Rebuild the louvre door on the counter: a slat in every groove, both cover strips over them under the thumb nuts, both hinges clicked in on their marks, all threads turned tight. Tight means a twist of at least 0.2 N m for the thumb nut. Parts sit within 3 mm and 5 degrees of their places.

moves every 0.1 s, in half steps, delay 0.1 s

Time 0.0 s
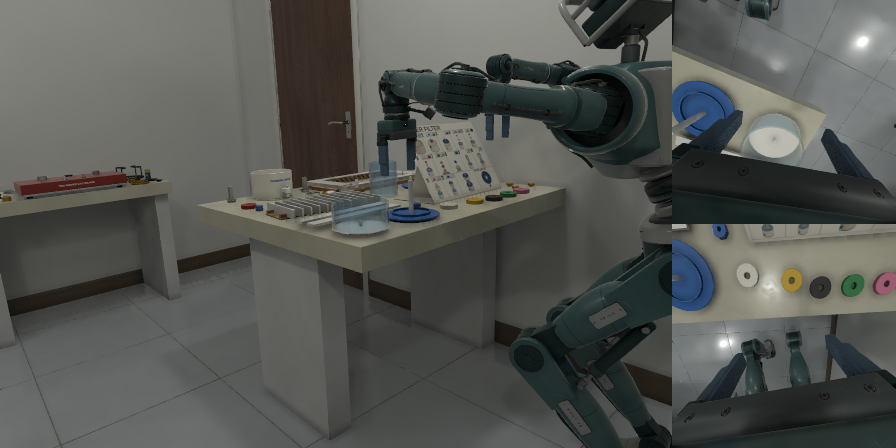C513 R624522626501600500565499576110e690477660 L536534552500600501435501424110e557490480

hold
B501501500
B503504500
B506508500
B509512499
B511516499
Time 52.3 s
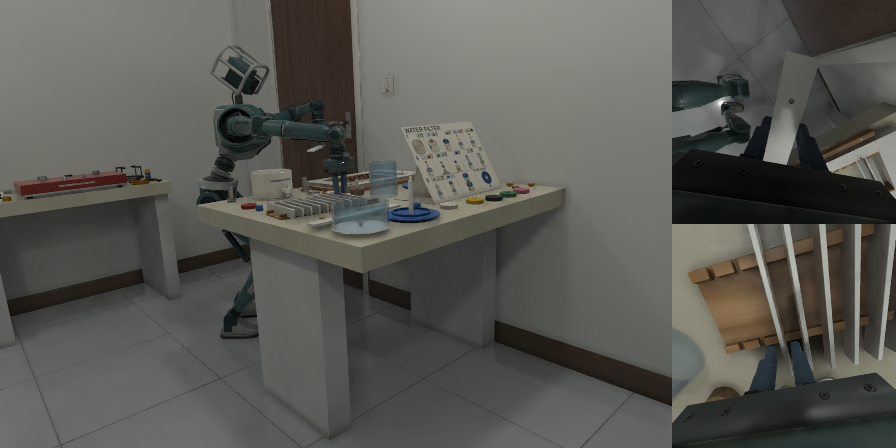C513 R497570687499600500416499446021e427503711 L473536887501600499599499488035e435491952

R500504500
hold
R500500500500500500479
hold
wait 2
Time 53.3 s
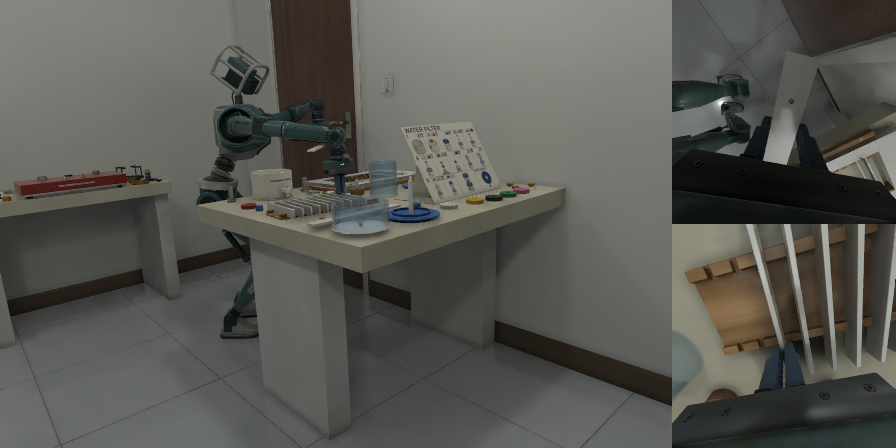C513 R497570687499600500416499446005e427504711 L473536887501600499599499488035e435491952

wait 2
R500486500
R500468503
R501444510
R498432524500498497500
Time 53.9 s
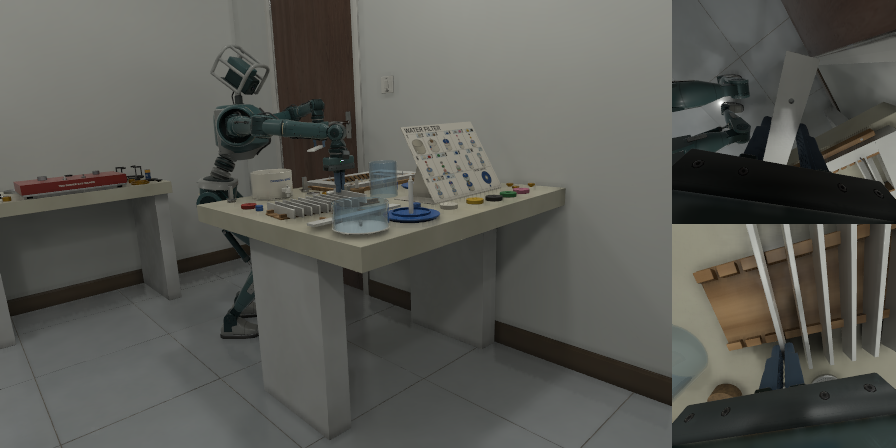C513 R497566688499600499416499446005e427503711 L473536887501600499599499488035e435491952

R498436555503498492500
R498446583507498487500
R499454599510498487500
R499458605510498487500
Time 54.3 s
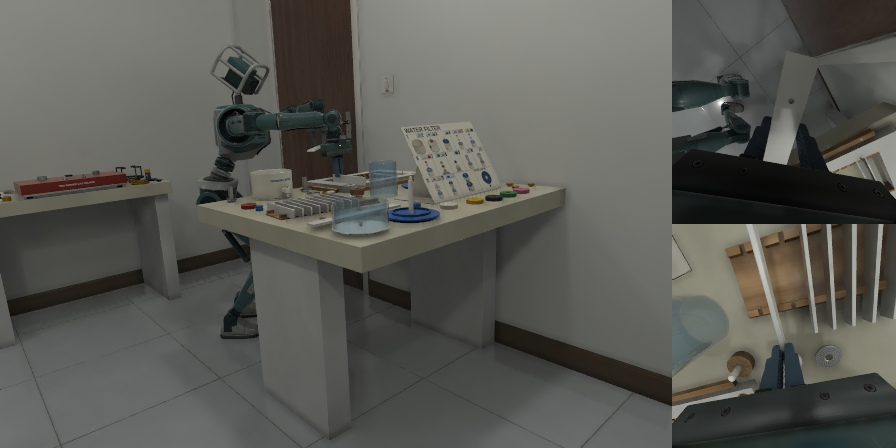C513 R497553701506600502417506445005e420499707 L473536887501600499599499488035e435491952

R499464607510498487500
R497470609509498486500
R499478610510498485500
R499486610510498485500
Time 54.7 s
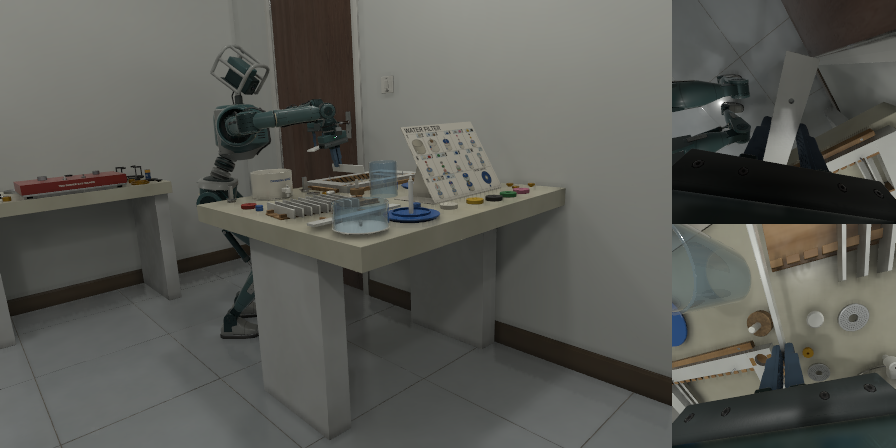C513 R497546723516598508419518445005e415499705 L473536887501600499599499488035e435491952

R500492612511498486500e501496501
R502496613511496486500e510494504
R506498615510496485500e518496507
R513500613510498485500e528496512
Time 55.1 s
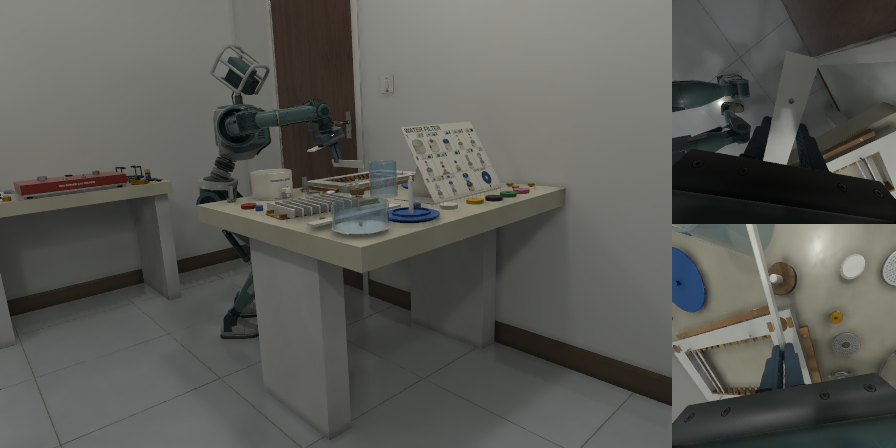C513 R497545747526595516422530445005e415498705 L473536887501600499599499488035e435491952

R523500612510498485500
R530498608510498485500
R537498607510496485500
R543498604510496485500
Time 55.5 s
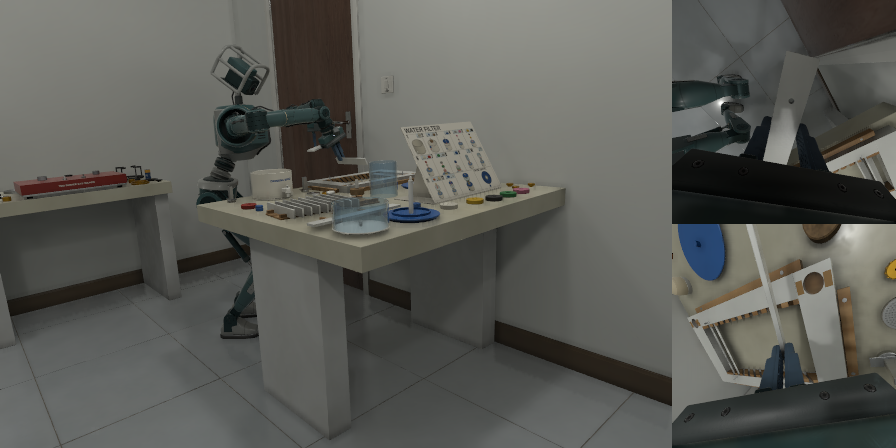C513 R502545770536590523427543446005e423497709 L473536887501600499599499488035e435491952

R547500602510498485500
R550504602510498485500
R550512602510498485500e562506549
R550518600510498485500e560508553
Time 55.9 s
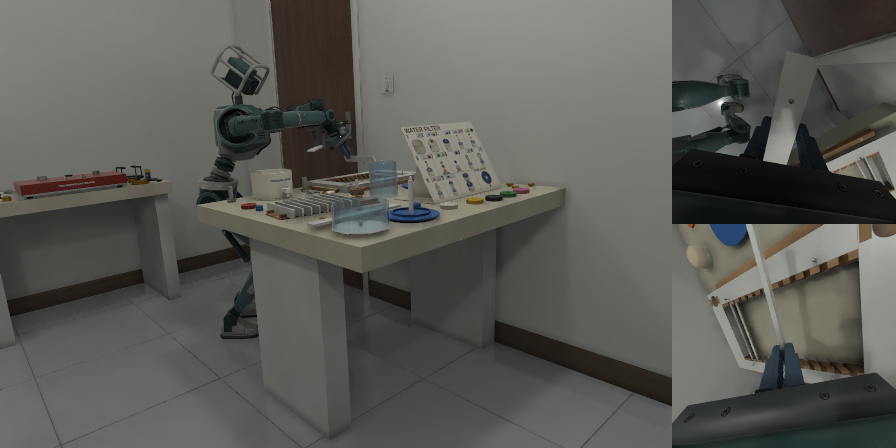C513 R512545791545584529433554448005e436498717 L473536887501600499599499488035e435491952

R548524598509498486500e557514559
R548532595509498486500e556522560 Le499498499
R548540592509498486500
R546540587510498487500 L501496499500500500500
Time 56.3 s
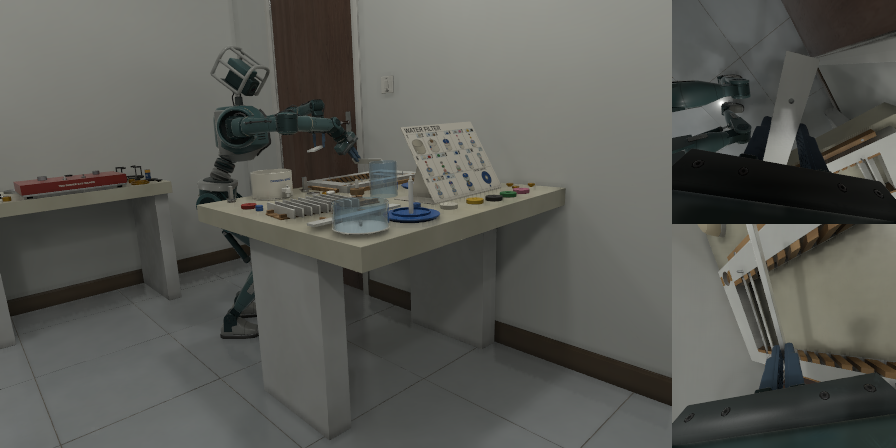C513 R522551812553577536440563451005e449501730 L473536887501600499599499488035e435492952

R537548570507498490500
R531550551506500492500
R521542527503500494500
R513532513
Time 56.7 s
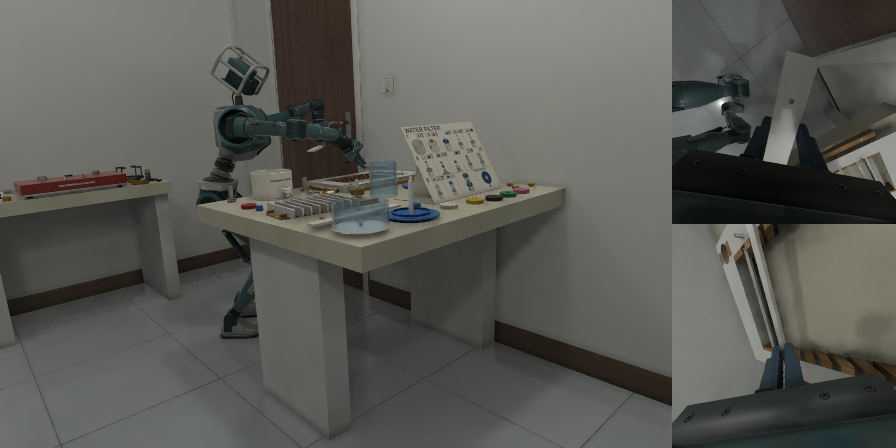C513 R529561826557572540445570454005e456508742 L473536887501600499599499488035e435491952

R506518503
R503508500
hold
hold
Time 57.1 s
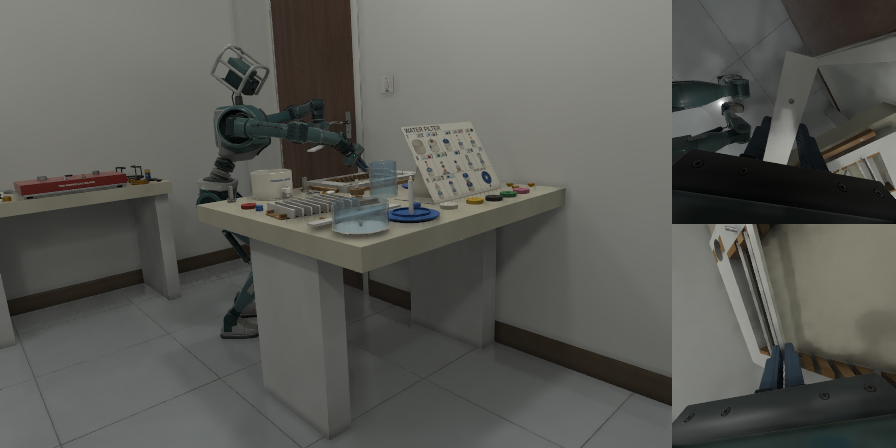C513 R531564827557571540445570454005e457511744 L473536887501600499599499488035e435491952

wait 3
R500502500
R501506501
R503508503
R504508504
R507506504
